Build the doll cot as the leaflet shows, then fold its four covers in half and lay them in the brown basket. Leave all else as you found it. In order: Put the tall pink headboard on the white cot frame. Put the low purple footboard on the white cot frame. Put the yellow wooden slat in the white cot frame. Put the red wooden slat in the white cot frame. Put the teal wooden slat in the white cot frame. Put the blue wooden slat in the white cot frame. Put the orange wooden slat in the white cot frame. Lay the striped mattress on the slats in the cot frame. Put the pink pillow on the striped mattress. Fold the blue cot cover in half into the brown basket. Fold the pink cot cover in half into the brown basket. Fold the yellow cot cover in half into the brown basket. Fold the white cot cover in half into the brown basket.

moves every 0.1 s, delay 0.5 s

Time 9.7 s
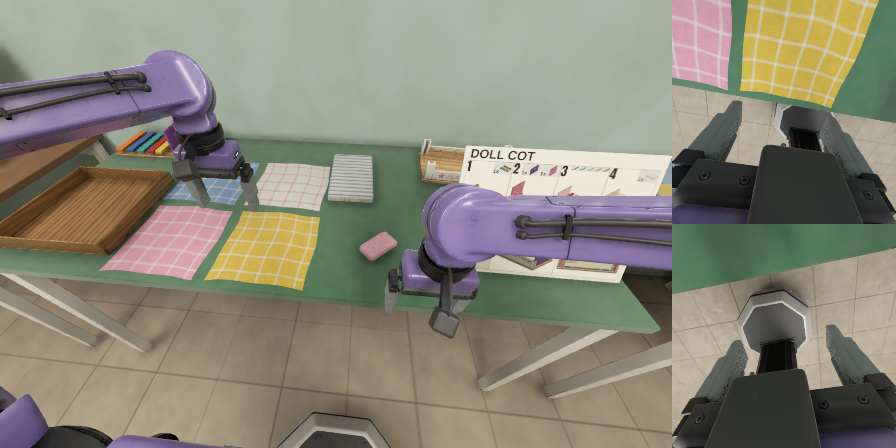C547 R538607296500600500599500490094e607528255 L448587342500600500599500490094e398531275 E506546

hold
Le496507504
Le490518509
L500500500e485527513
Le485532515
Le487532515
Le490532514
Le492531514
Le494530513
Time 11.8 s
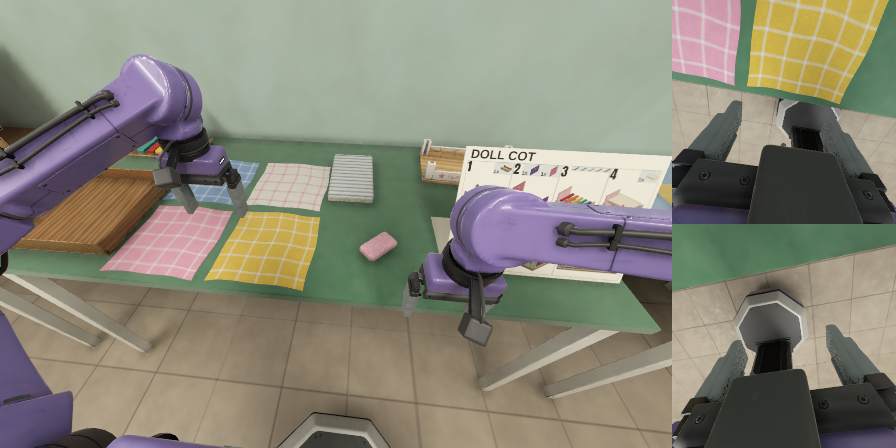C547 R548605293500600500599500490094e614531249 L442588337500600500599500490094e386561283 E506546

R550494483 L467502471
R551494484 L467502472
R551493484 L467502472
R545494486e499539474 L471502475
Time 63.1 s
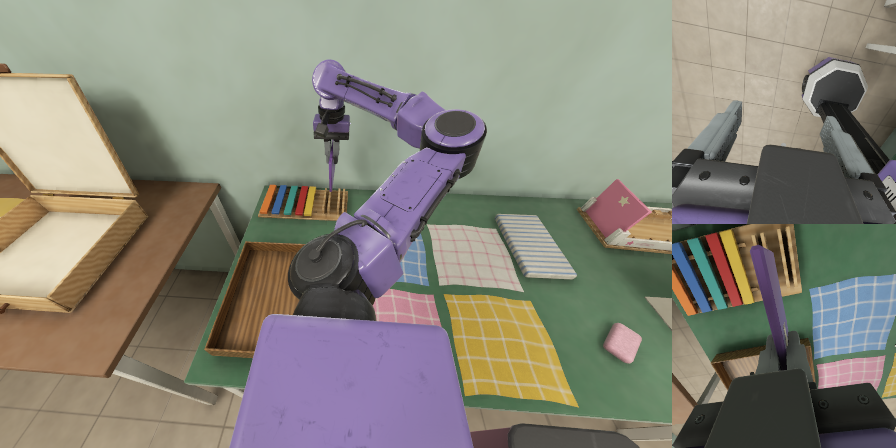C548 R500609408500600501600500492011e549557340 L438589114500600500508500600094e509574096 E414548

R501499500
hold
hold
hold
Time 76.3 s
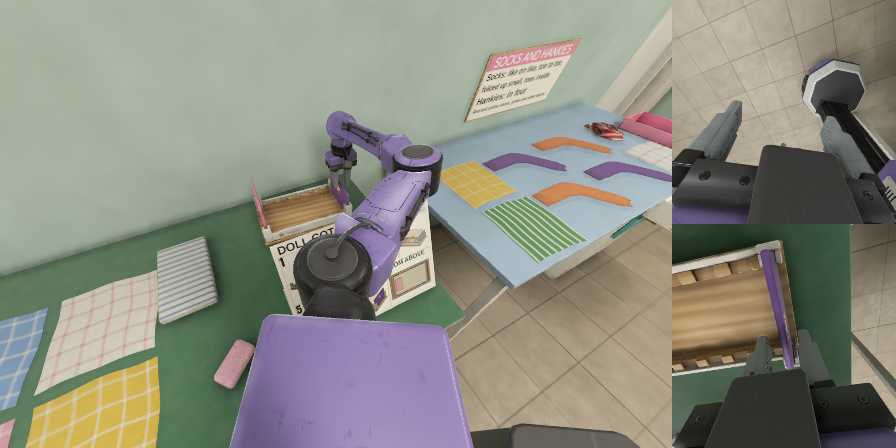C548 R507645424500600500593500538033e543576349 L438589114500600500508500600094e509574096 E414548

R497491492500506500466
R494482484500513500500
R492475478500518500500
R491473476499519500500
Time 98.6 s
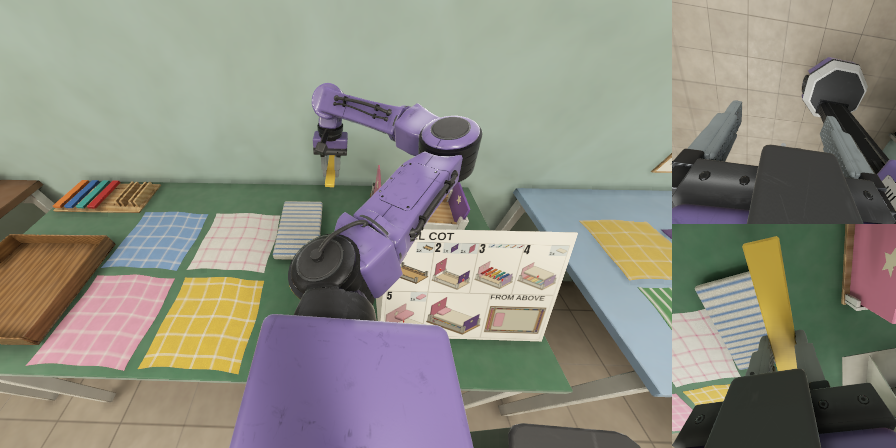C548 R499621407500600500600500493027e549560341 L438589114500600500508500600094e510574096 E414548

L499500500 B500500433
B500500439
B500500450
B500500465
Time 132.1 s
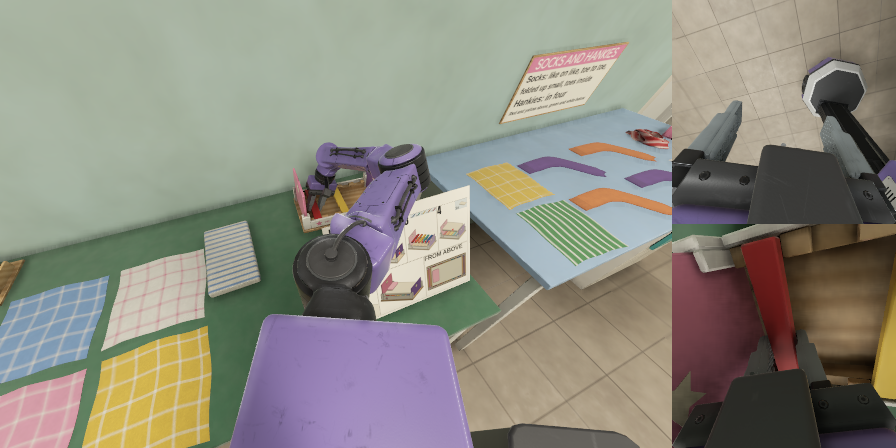C548 R482665413470595491590532529029e537578353 L438590114500600500508500600094e509574096 E414548

R500503500
R500504500
R500505500
R500506500
hold
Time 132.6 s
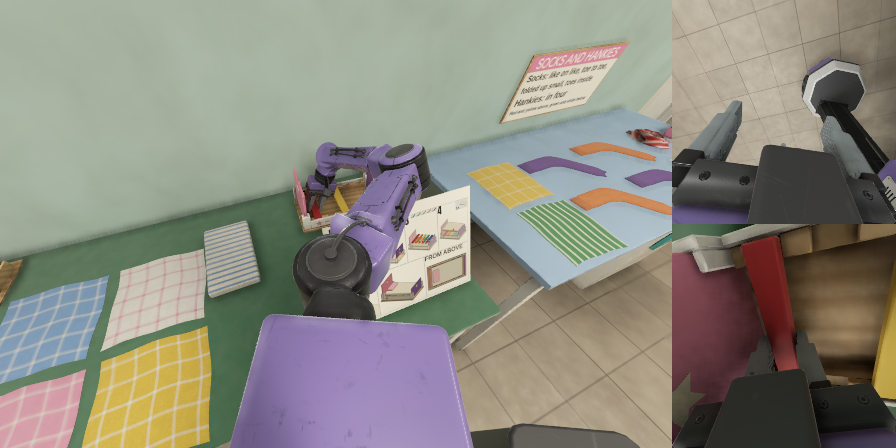C548 R482665413470595491591531529029e538578352 L438589114500600500508500600094e509574096 E414548

hold
R500503500
R500500500
R500499500500499500500
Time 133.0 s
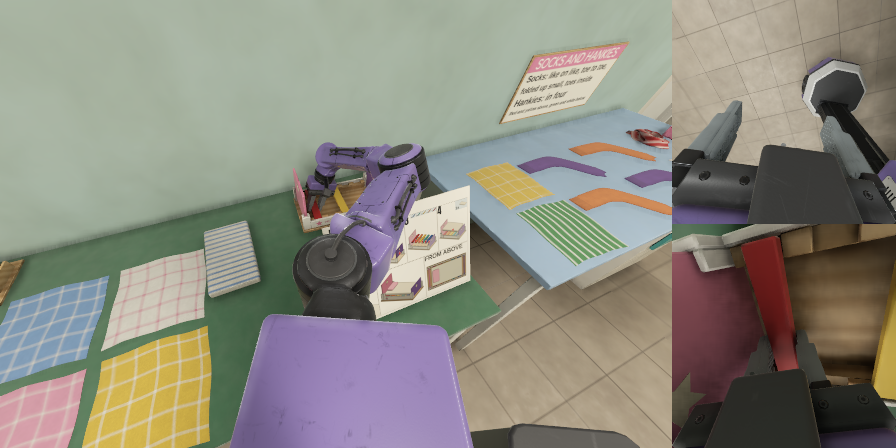C548 R482665413470595491590531529029e537578353 L438589114500600500508500600094e509574096 E414548

hold
hold
hold
R499498500
R499498500
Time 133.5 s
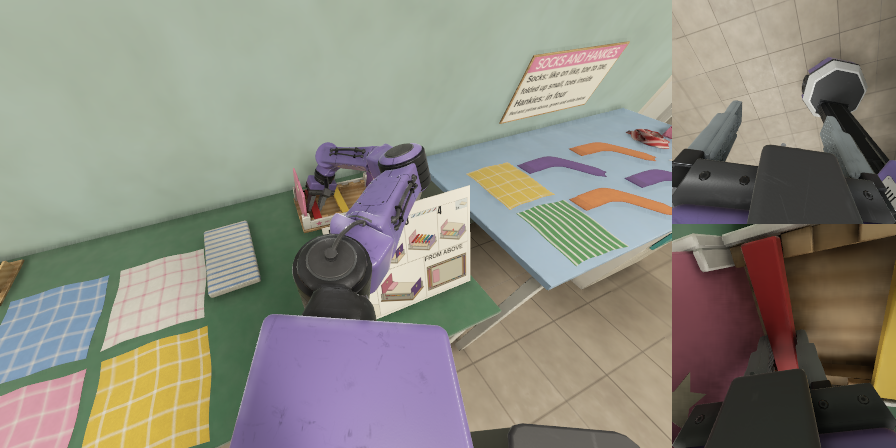C548 R482665413470595491590531529029e537578352 L438589114500600500508500600094e509574096 E414548

R499498500
hold
hold
hold
R500500500
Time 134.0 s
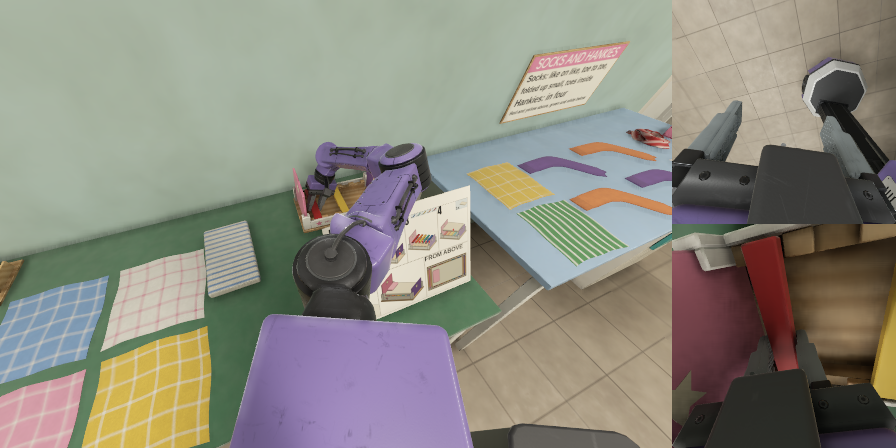C548 R482664413470595491590531530029e538578352 L438589114500600500508500600094e509574096 E414548

R501502500
R501503500
R501504500
R500504500
R500504500
hold
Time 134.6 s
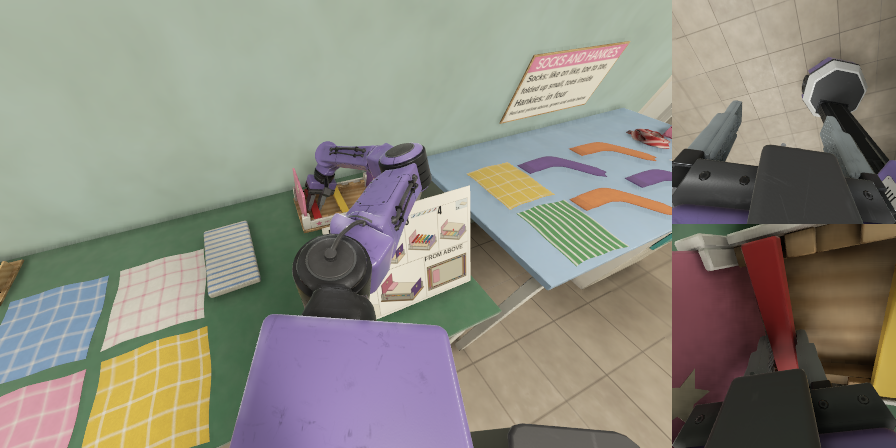C548 R482664413470595491590531530029e538578352 L438589114500600500508500600094e509574096 E414548

hold
hold
R500501500
hold
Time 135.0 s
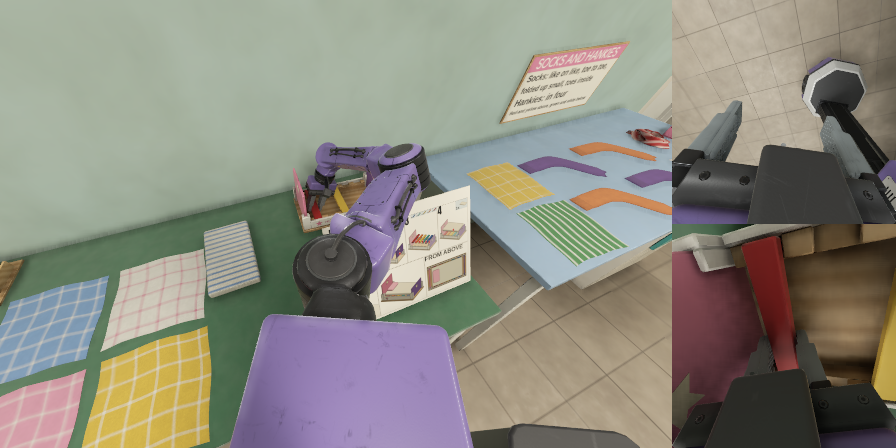C548 R482665413470595490590531530029e537578352 L438589114500600500508500600094e509574096 E414548

hold
R500501500500499500508
R500500500
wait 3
R502493501
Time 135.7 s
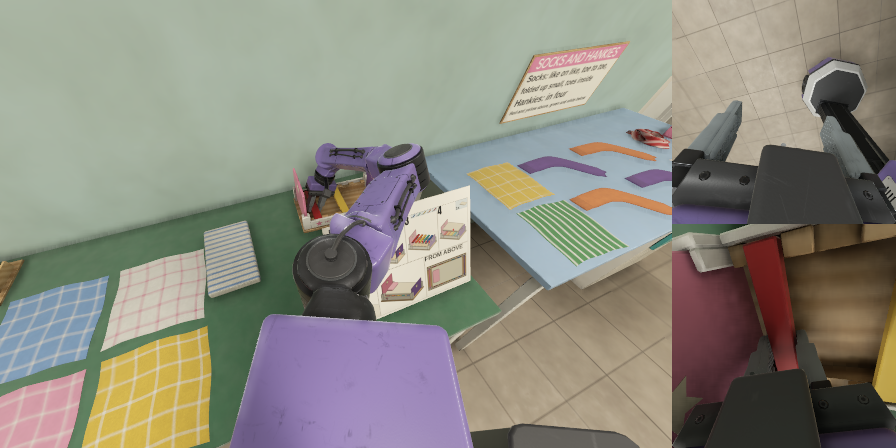C548 R482666413470595490590531530029e537578352 L438589114500600500508500600094e509574096 E414548

R504486502e506499497
R506481502
R507478502
R510471503
R512463504
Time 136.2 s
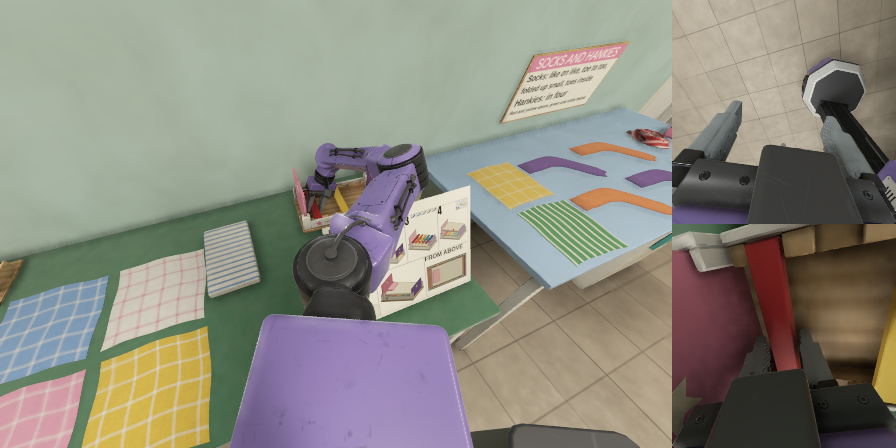C548 R482666412470595490590531530037e537578352 L438589114500600500508500600094e509574096 E414548

R514457505
R513455504
R514454504
R514456504500501499500e508488493
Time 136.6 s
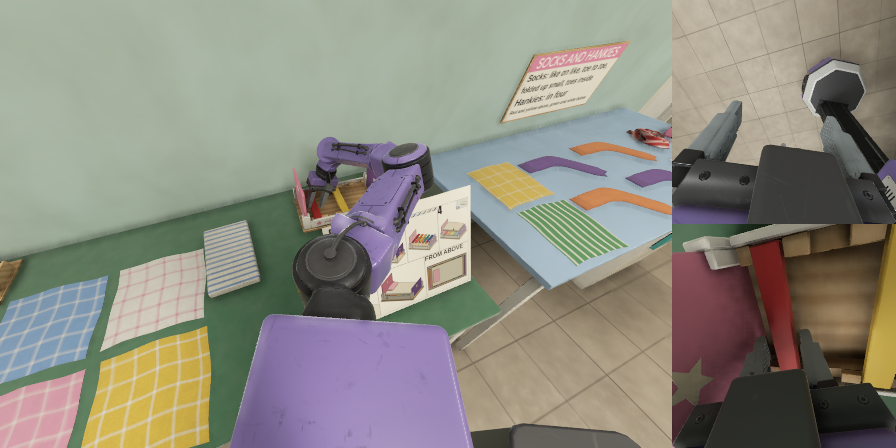C548 R484660413470595490590531531037e539577351 L438589114500600500508500600094e509574096 E414548

R514463500500506495500
R513472495501511491500
R513479491501515488500
R513481489502516487500
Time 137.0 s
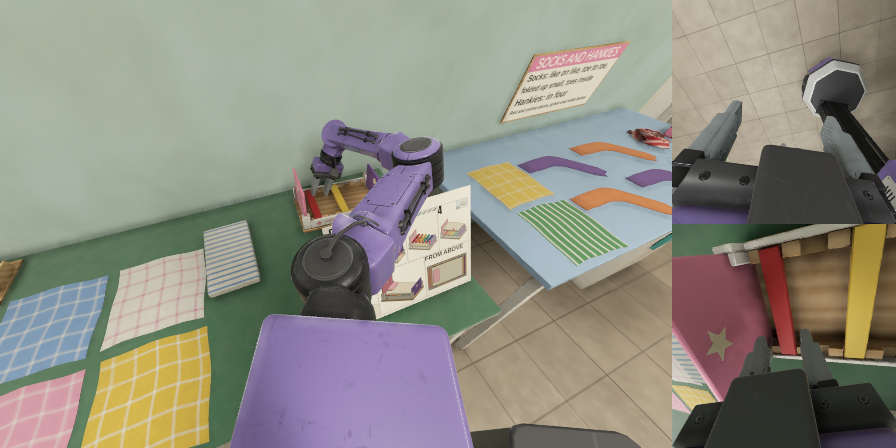C548 R488646415470595490590531531037e543572349 L438589114500600500508500600094e509574096 E414548

R514481489502517487500
R514481489502517487500
R514481489501517487500
R513482489501516488500
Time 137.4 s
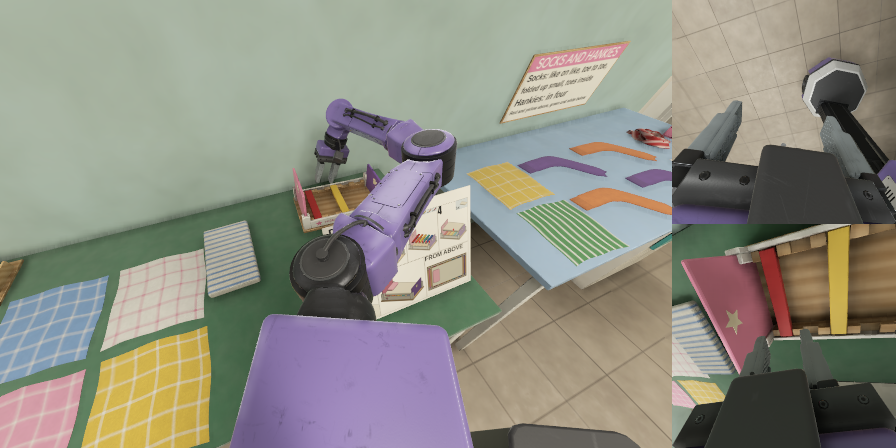C548 R492634415473596492592528527037e546567346 L438589114500600500508500600094e509574095 E414548

R509487492501511491500
hold
hold
hold
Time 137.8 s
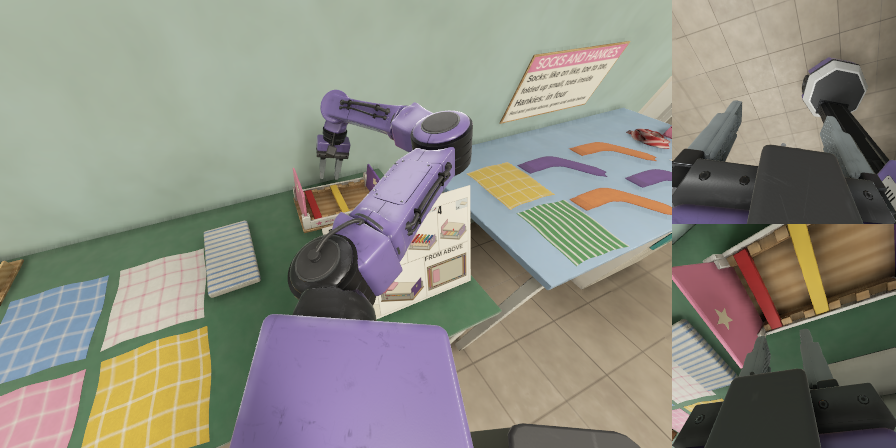C548 R498626411489599499599511506037e547557342 L438589114500600500508500600094e509574096 E414548

R500500500
hold
B500500503
B500500514
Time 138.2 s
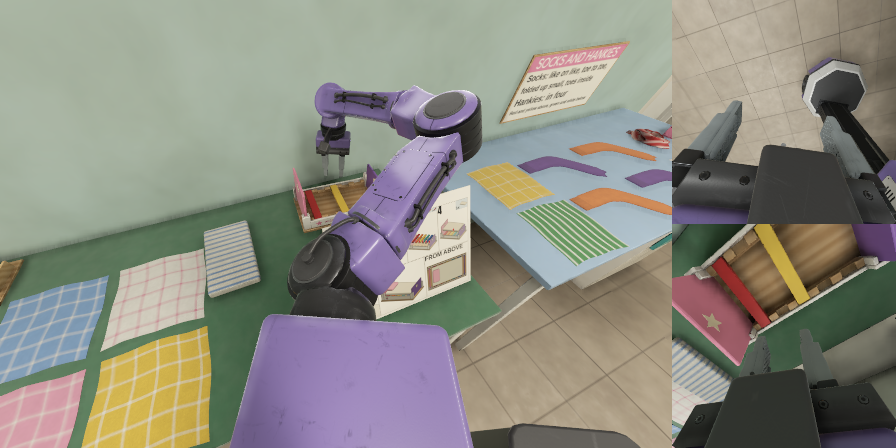C548 R501621408500600501600500492037e546549339 L438589114500600500508500600094e509574096 E414548

B500500530
R499500500 L501500499 B500500546
R498500500 B500500558
B500500566
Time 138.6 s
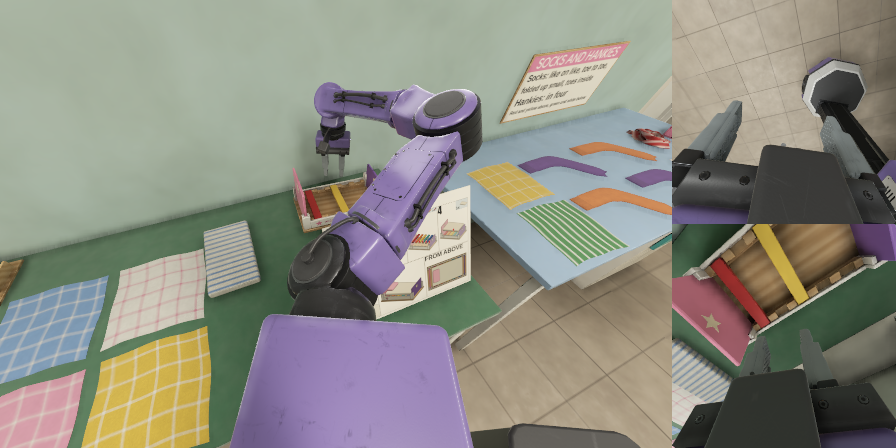C548 R501621408501600501600499492037e546549339 L438589114500600500508500600094e509574095 E414548

B500500571
R499500499 L501500500 B500500571
B500500568
R500500500 B500500561
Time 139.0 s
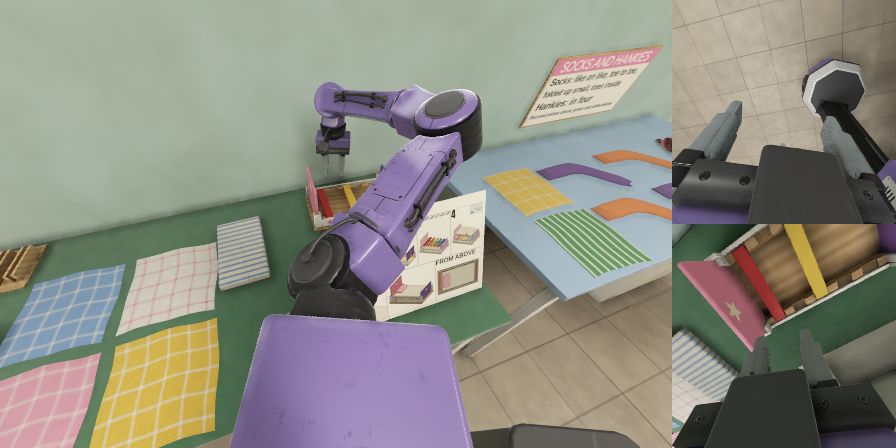C548 R501621408500600501600500492037e544549340 L438589114500600500508500600094e512574095 E414548

L500500500 B500500551
B500500537
R501500500 L499500501 B500500522
R502500500 B501500508
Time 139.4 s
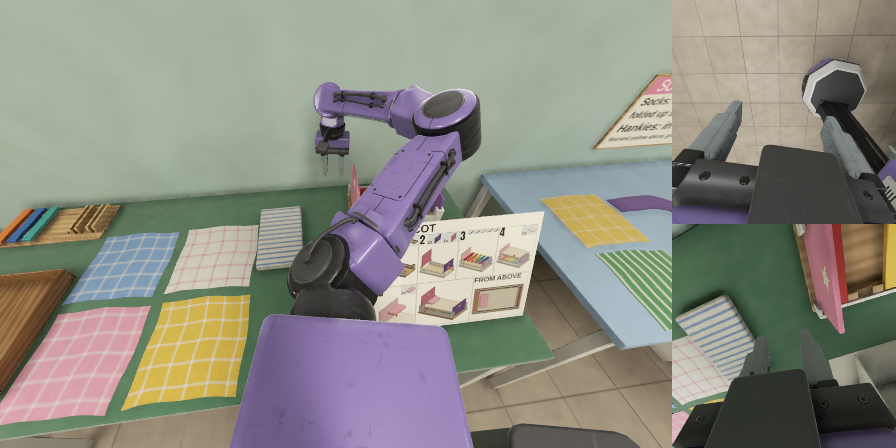C548 R501621408501600501600500492037e543549340 L438589114500600500508500600094e513574096 E414548

R503500500 L499500501 B504500500
B510500498
L498500500 B516500499
B522500500
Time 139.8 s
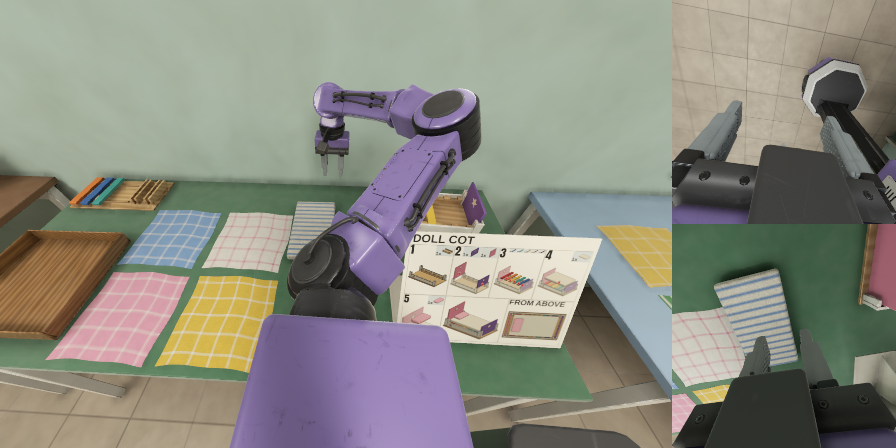C548 R500621408501600501600499492037e546549340 L438589114500600500508500600094e510574096 E414548

B528500500
B534500500
B539500500
B544500500
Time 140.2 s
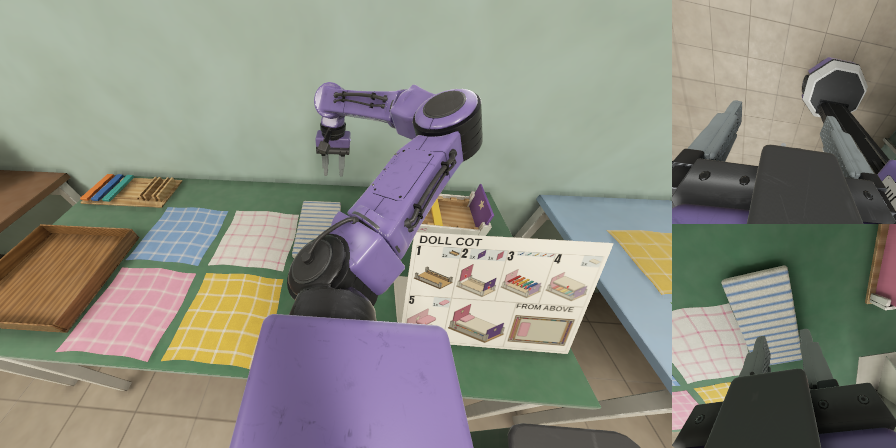C548 R501621408500600501600500492037e545549339 L438589114500600500508500600094e508574096 E414548

B548500499
B553500499
B557500500
B561500500
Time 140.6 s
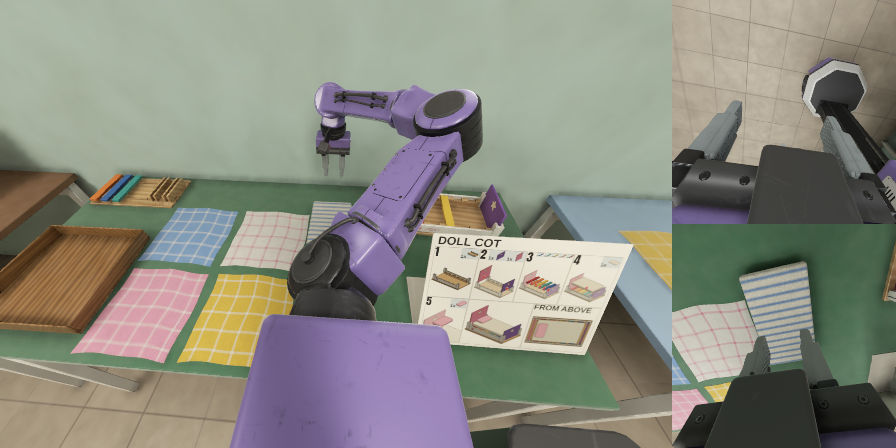C548 R501621408500600501600500492037e546549339 L438589114500600500508500600094e509574096 E414548

B564500500
B568500500
B570500500
B572500499
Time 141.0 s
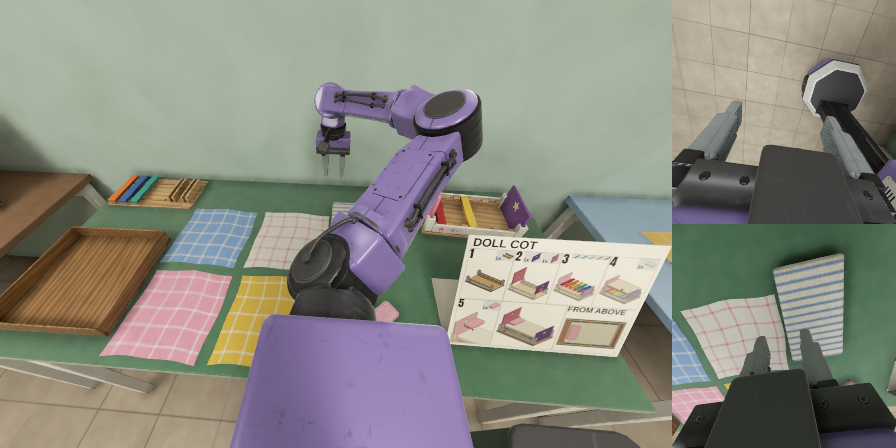C548 R501621408500600501600500492037e546549339 L438589114500600500508500600094e509574096 E414548

B573500499
B574500500
B575500500
B575500500
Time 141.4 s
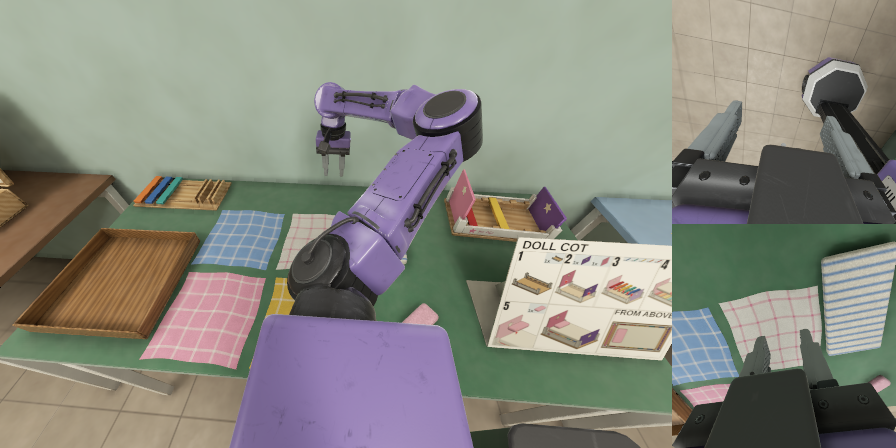C548 R501621408500600501600500492037e546549339 L438589114500600500508500600094e509574096 E414548

B574500500
B573500500
B572500499
B571500499
